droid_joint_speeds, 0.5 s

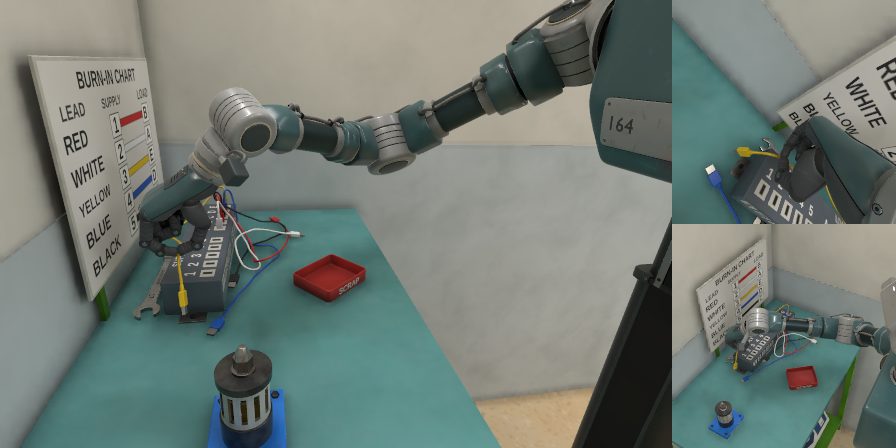R joints 48 34 -46 89 29 -75 28, 652 -169 923, 2 -15 -99, 99 12 0, 0, tips 17 39 107, 19 51 108, 6 45 63, -10 43 56, -22 42 51. Torso joints 740. Base. Camera 516 368 1194, -17 -91 -39, -98 17 4

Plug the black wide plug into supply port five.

[-0.10, -0.04, 0.05, -0.11, -0.02, 0.14, 0.10, 1.00, 0.000, 0.000, 0.000, 0.000, 0.000, 0.000, 0.000, 0.000, 0.000, 0.000, 0.000, 0.000, 0.000, 0.000, 0.000, 0.000, 0.000, 0.000, 0.000]
